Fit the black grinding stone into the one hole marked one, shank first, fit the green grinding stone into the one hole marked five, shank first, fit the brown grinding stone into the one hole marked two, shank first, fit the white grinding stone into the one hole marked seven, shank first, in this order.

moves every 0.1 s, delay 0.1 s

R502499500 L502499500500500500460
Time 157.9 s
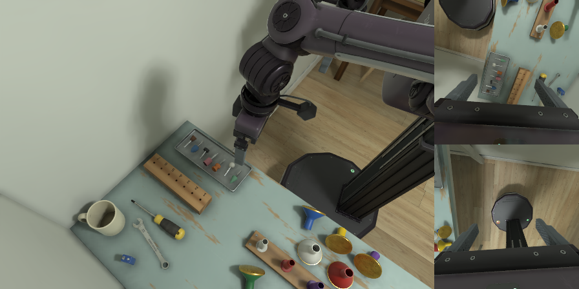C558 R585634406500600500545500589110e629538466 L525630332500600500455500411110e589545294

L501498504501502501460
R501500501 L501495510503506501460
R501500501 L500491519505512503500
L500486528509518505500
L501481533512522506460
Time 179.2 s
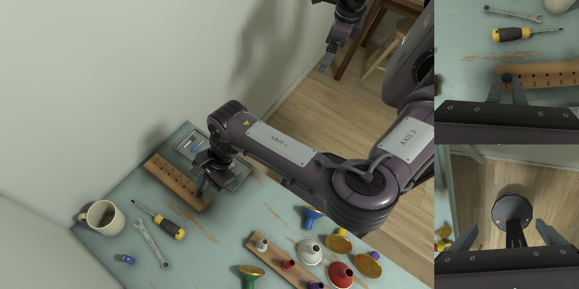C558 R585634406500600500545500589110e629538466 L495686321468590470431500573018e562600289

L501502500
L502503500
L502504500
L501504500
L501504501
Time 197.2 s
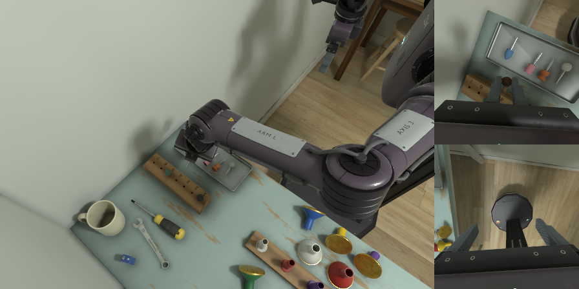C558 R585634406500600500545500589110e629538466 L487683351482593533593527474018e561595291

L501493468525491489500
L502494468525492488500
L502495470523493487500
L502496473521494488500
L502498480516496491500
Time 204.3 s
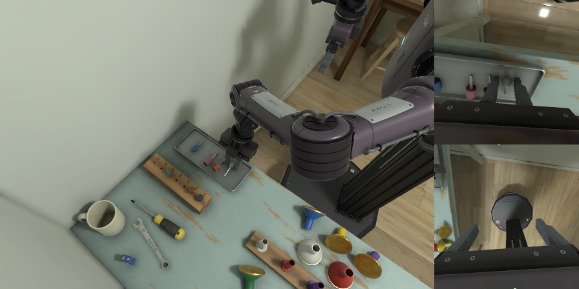C558 R585634406500600500545500589110e629538465 L518702352484596477581500442028e549595309

L502499500500500500472
hold
hold
hold
hold
hold
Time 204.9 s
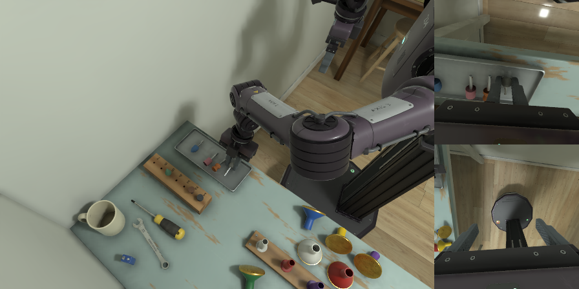C558 R585634406500600500545500589110e629538465 L518702352484596477581500442018e549596309

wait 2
L501495500
L501491501500500501500
L499487501502498502500
L495483501504496503500
L488481501508493505500
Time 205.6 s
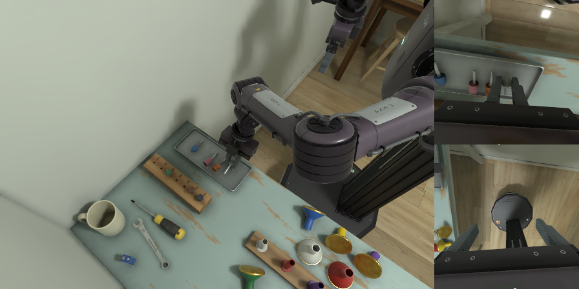C558 R585634406500600500545500589110e629538465 L517698352483596479582503443018e550594307

L481483501512490507500
L475486501516487509500
L472488500518484509500
L470488501520484509500
L470488501521484508500
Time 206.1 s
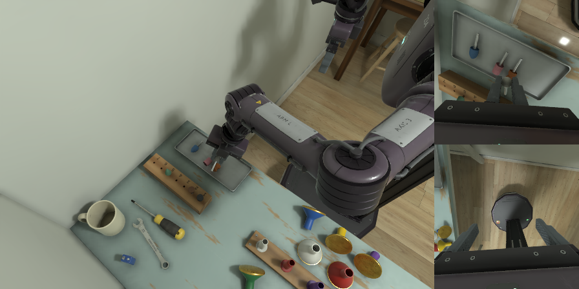C558 R585634406500600500545500589110e629538465 L504690352471596500591528469018e558594294

L470488501521484507500
L470489501522485506500
L470490501523485505500
L470492500523486504500
L470493500523486504500
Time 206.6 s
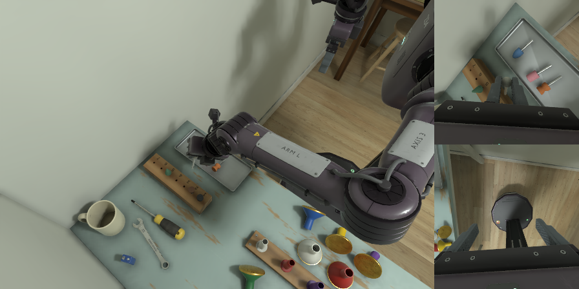C558 R585634406500600500545500589110e629538466 L486684352456586528590542512018e567597284

L471494501524487503500
L471495501525488501500
L470495501525488500500
L470495502525489500500e489506510
L471496502525490499500
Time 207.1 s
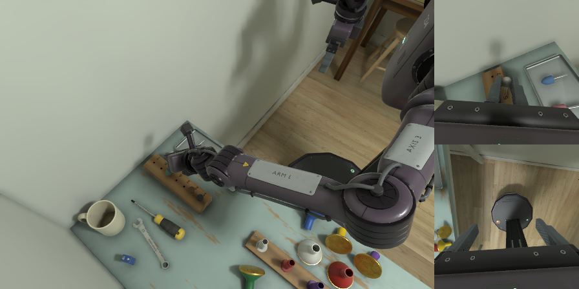C558 R585634406500600500545500589110e629538466 L469682352444565551581529551018e568601284

L473497501524492499500
L477499501522493498500
L483501501517495498500
L489502502512497499500
L495502501
